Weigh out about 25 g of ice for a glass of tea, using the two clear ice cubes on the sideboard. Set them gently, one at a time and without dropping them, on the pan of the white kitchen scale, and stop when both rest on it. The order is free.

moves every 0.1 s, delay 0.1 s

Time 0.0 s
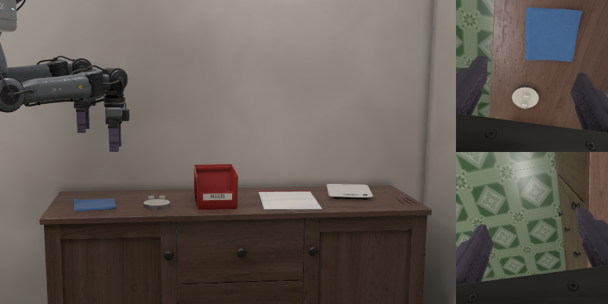C509 R412578742500600500489500599094e347530679 L372572803500600500489500599094e286526777

hold
B504500500
B514500500
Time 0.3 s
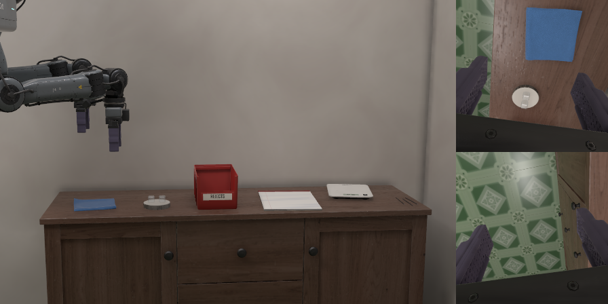C509 R412578742500600500489500599094e347530679 L372572803500600500489500599094e286526777

B527500500
B540500500
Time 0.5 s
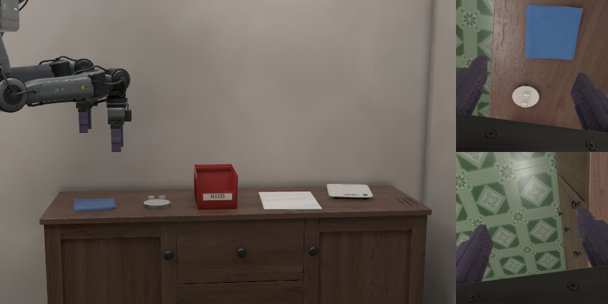C509 R415578743500600500489500599094e350530679 L375572804500600500489500599094e288526777

B550500500
B557500500
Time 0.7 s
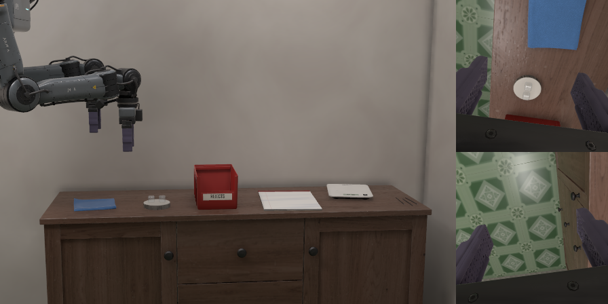C509 R425578744500600500489500599094e358530680 L385572805500600500489500599094e296526778

B560500500
B561500500
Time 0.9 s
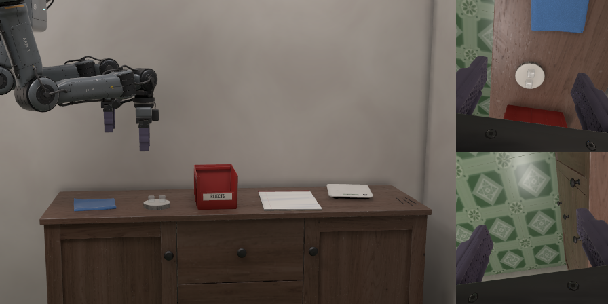C509 R438578745500600500489500599094e370530681 L399572806500600500489500599094e309526780

B558500500
B552500500
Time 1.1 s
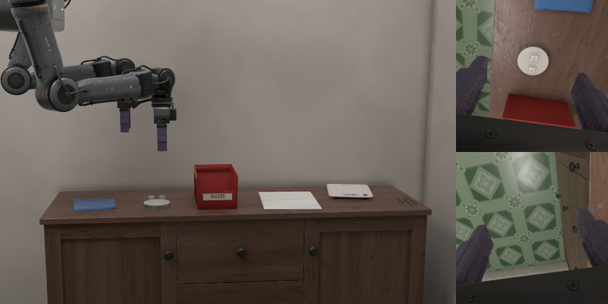C509 R452578746500600500489500599094e384530682 L412572808500600500489500599094e323526781

B544500500
B533500500
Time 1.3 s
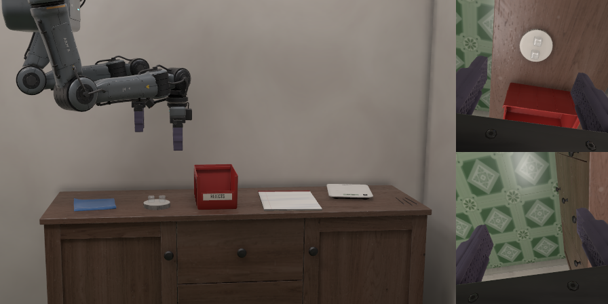C509 R463578748500600500489500599094e396530684 L424572809500600500489500599094e335526782

B520500500
hold
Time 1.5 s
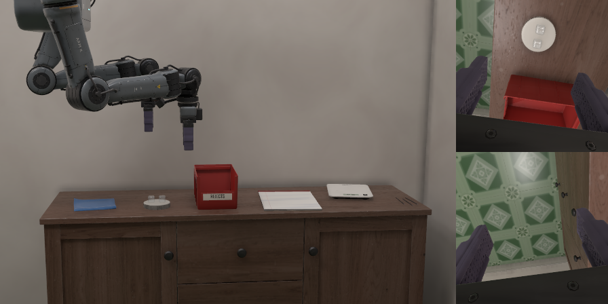C509 R470578748500600500489500599094e404530685 L430572810500600500489500599094e342526783

hold
hold
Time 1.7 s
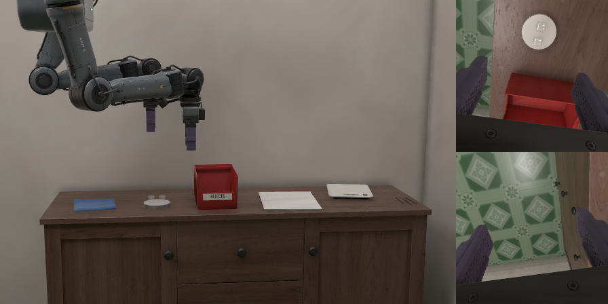C509 R470578748500600500489500599094e406530685 L431572810500600500489500599094e345526783

hold
hold
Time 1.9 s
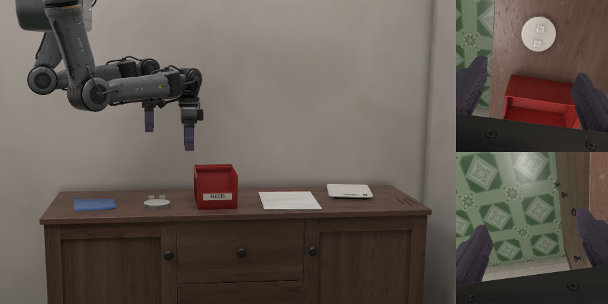C509 R470578748500600500489500599094e405530685 L430572810500600500489500599094e344526783

hold
L500502500500500500460
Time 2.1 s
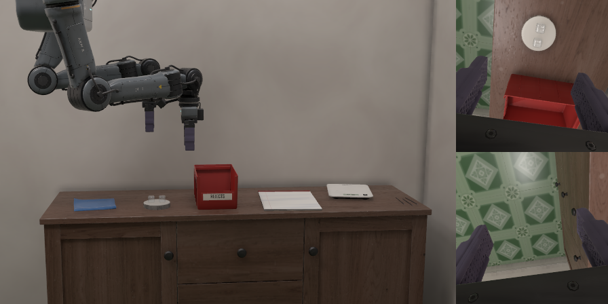C509 R470578748500600500489500599094e405530685 L430572810500600500489500599094e344526783

L500512502500500500460
L499524503500500500460
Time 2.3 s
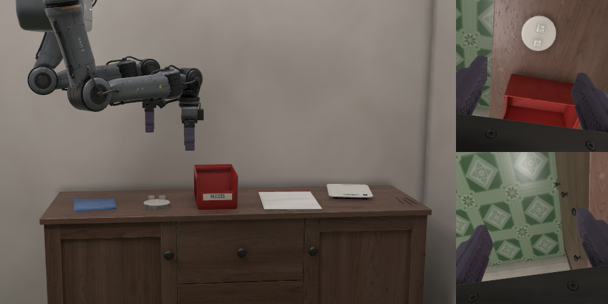C509 R470578748500600500489500599094e406530685 L430573810500600500489500599094e344526783

L499535504
L499542505500500500464
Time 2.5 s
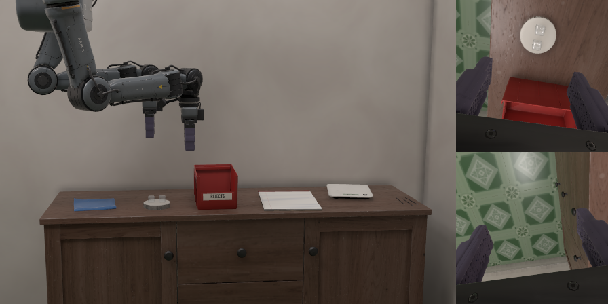C509 R470578748500600500489500599094e406530685 L430579811500600500489500599077e344526782

L499545506
L499547506
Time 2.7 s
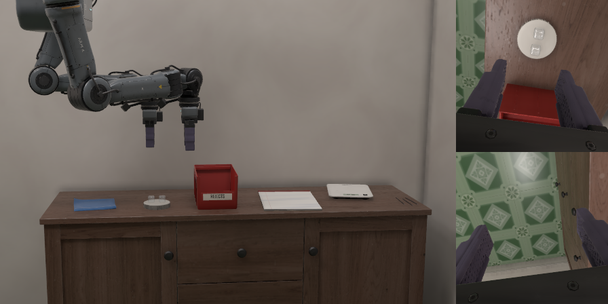C509 R470578748500600500489500599094e406530685 L430589812500600500490500599049e345526781

L499548506
L499547506
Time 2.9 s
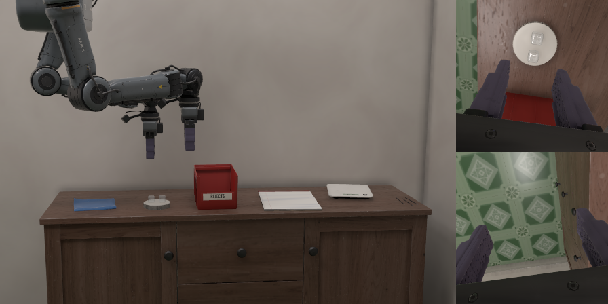C509 R470578748500600500489500599094e406530685 L430600813499600500490500599048e347527780

L499544506
L498540506
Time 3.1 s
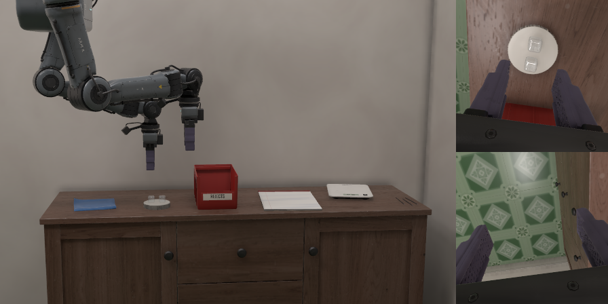C509 R470578748500600500489500599094e406530685 L430610814500600500490500599048e350528780

L499533505
L499525503
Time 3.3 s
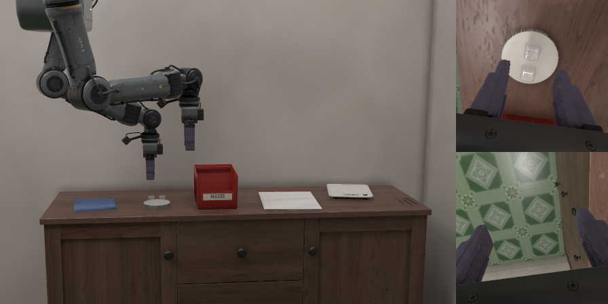C509 R470578748500600500489500599094e406530685 L429619816499600500489500599048e353529780

L500513502
L500504500
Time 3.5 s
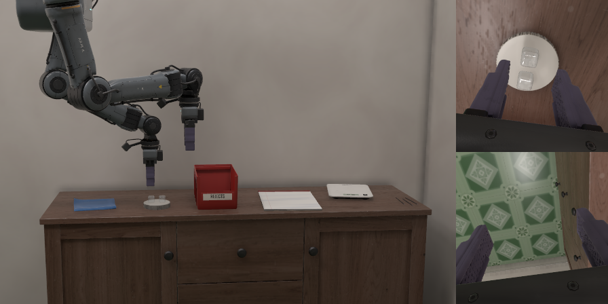C509 R470578748500600500489500599094e406530685 L429624816500600500490500599048e355529781

L500500500
hold
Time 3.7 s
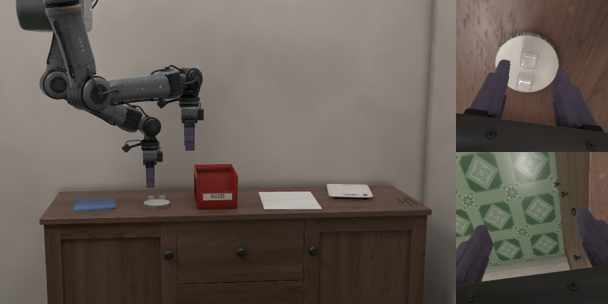C509 R470578748500600500489500599094e406530685 L429624816500600500490500599048e356529781

hold
hold
L500509499
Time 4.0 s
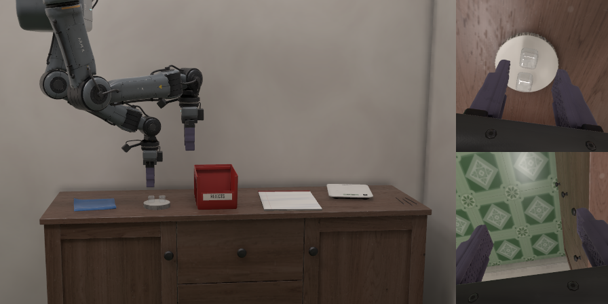C509 R470578748500600500489500599094e406530685 L429624816500600500490500599048e355529781

L501519498
L502524498
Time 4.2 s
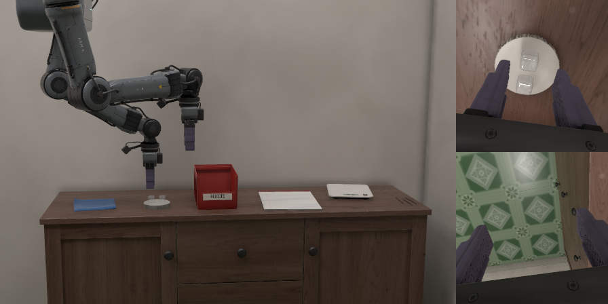C509 R470578748500600500489500599094e406530685 L429627816500600500489500599048e356530782

L501525498
L500522499
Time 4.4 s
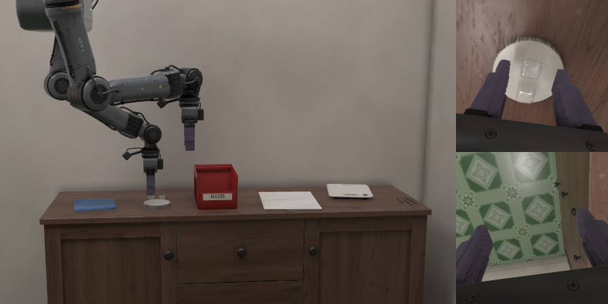C509 R470578748500600500489500599094e406530685 L429632816500600500489500599048e358530783

L500516499
L500508500
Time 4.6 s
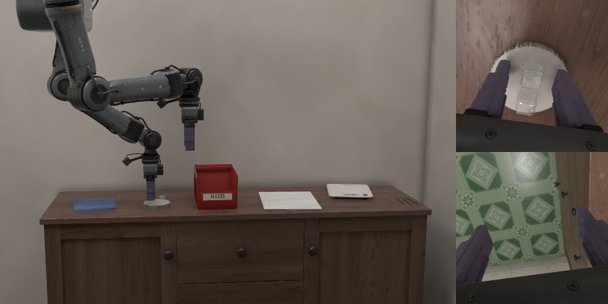C509 R470578748500600500489500599094e406530685 L429637815500600500489500599048e361531784

L500502500
hold
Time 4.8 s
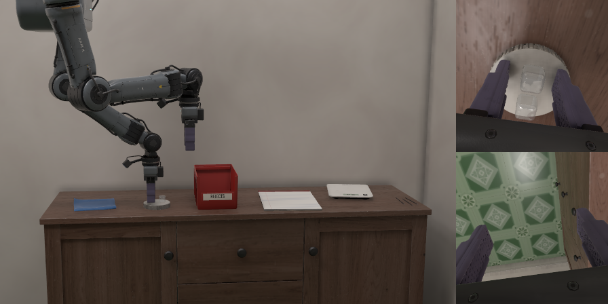C509 R470578748500600500489500599094e406530685 L429638815500600500489500599048e362531784

L500500500500500500472
hold
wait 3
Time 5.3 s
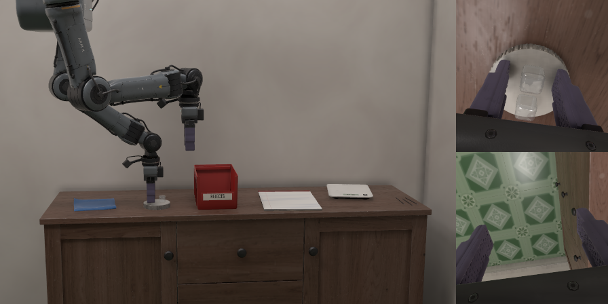C509 R470578748500600500489500599094e406530685 L429638815500600500489500599048e362531784

hold
hold
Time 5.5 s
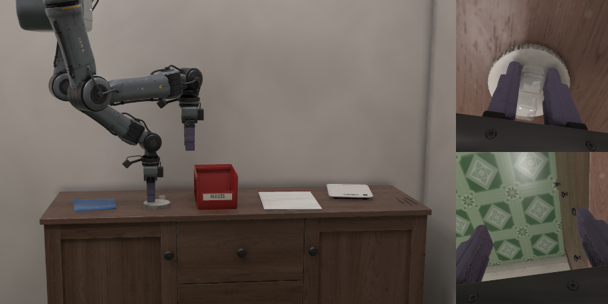C509 R470578748500600500489500599094e406530685 L429638815500600500489500599023e362531784

hold
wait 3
L500492500
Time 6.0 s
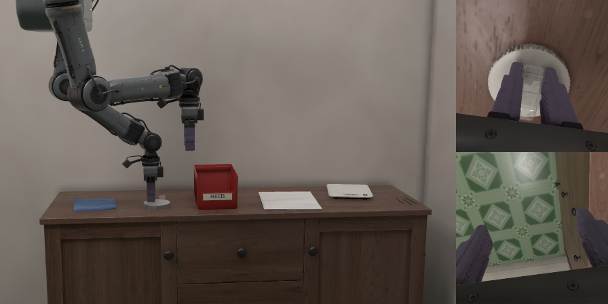C509 R470578748500600500489500599094e406530685 L429638815500600500489500599023e362531784

L500484500
L500476499
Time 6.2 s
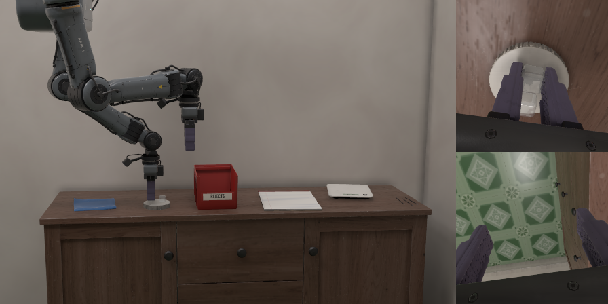C509 R470578748500600500489500599094e406530685 L429636815500600500489500599023e361531784

L500470500
L500463500
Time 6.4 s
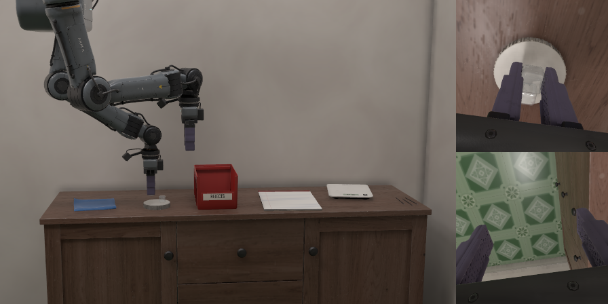C509 R470578748500600500489500599094e406530685 L429630815500600500489500599023e359530783

L500458500
L500457500
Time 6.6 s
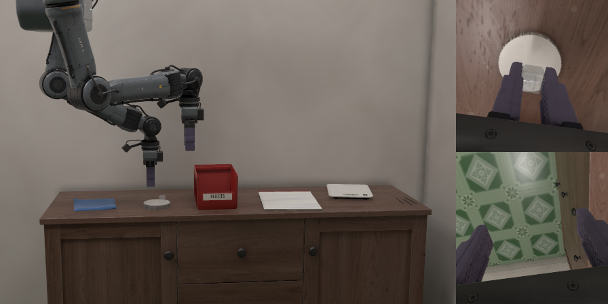C509 R470578748500600500489500599094e406530685 L429621815500600500489500599023e355529781

L500460500500500500500
L500466500
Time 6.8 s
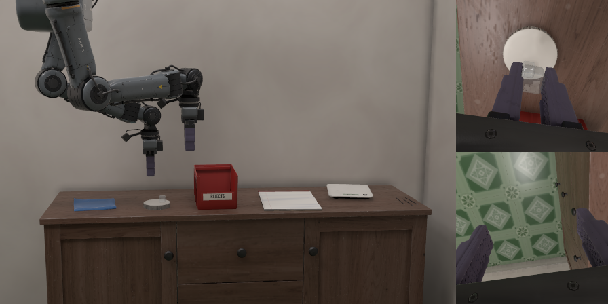C509 R470578748500600500489500599094e406530685 L429612815500600500489500599023e352528780

L500473500
L500485500
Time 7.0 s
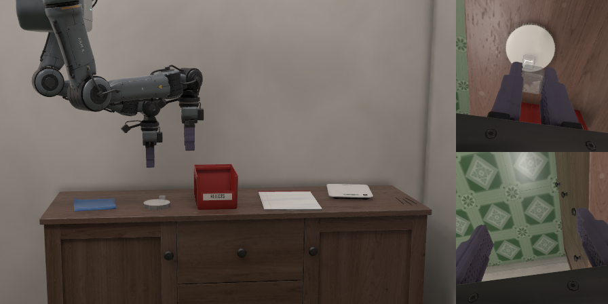C509 R470578748500600500489500599094e406530685 L429605815500600500489500599023e349527779

hold
hold
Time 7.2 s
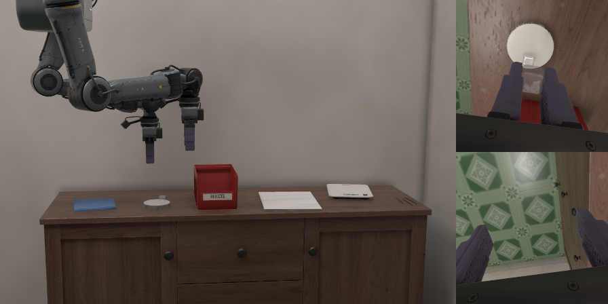C509 R470578748500600500489500599094e406530685 L429602815500600500489500599023e348527779

hold
B501500500
B505501500
